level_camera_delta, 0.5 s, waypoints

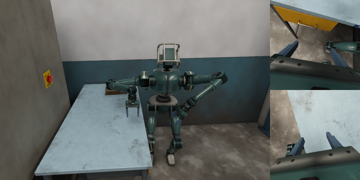R -27 743 1163, 2 97 -23, -100 0 -6, 75. L 310 799 1172, -62 79 -3, -5 -1 100, 110. Base. Camera 1686, 0 41 91, 100 1 0

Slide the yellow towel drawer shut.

done
